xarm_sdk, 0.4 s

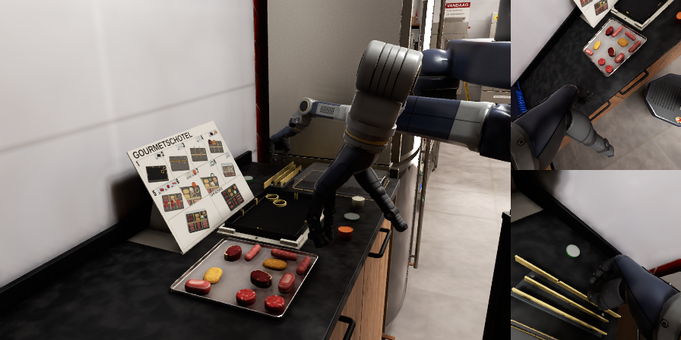R 386 -774 75, 2 -1 -100, 87 -50 2, 14, tips 15 32 124, 23 61 125, 6 61 126, -10 40 66, -21 39 59. L 381 231 262, -30 22 -93, -76 53 37, 96, tips 15 12 123, 21 -106 124, 4 -106 125, -13 -107 122, -28 -104 102. Base. Camera 567 792 549, -5 -95 -31, -100 6 -3
right.set_servo_cartesian([386.4, -773.9, 75.3, 178.8, 0.0, 60.0])
right.set_gripper_position(120)
right.move_thumb(15.3, 32.4, 124.4)
right.move_index(23.4, 60.7, 125.4)
right.move_middle(6.0, 61.1, 125.6)
right.move_ring(-9.6, 40.5, 66.2)
right.move_little(-21.1, 39.1, 59.3)
left.set_servo_cartesian([380.5, 231.3, 262.4, 158.0, 0.4, -125.1])
left.set_gripper_position(850)
left.move_thumb(15.1, 12.0, 123.1)
left.move_index(21.1, -105.7, 124.2)
left.move_middle(4.0, -106.2, 125.3)
left.move_ring(-12.5, -106.9, 121.5)
left.move_little(-28.1, -104.4, 102.2)
base.move(0.0, 0.0, 0.0)

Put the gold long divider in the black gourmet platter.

right.set_servo_cartesian([387.6, -767.1, 63.1, 178.8, 0.0, 60.0])
right.set_gripper_position(121)
right.move_thumb(15.3, 32.5, 124.4)
right.move_index(23.9, 60.3, 125.9)
right.move_ring(-9.7, 40.6, 66.2)
right.move_little(-20.7, 39.1, 60.0)
left.set_servo_cartesian([380.3, 231.4, 262.4, 158.0, 0.4, -125.1])
base.move(0.1, -0.1, 0.0)
